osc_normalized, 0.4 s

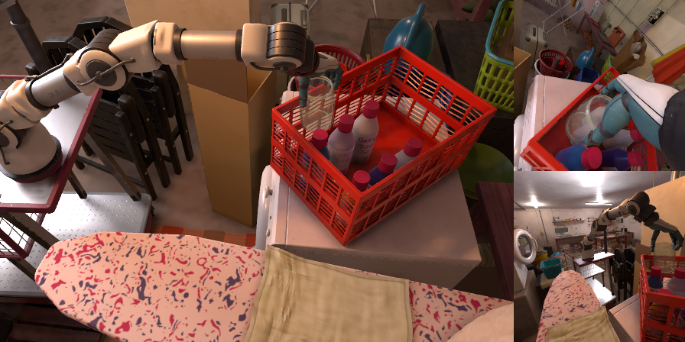R 1087 -73 279, 11 2 -99, 65 76 9, 76, tips 15 -1 125, 21 90 126, 4 89 126, -13 85 122. Camera 975 -815 930, -3 60 -80, 100 4 -1

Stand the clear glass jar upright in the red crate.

[0.016, 0.036, -0.330, -0.025, 0.109, -0.026, -0.28, 0.000, 0.000, 0.000, 0.000, 0.000, 0.000, 0.000, 0.000, 0.000, 0.000, 0.000, 0.000]
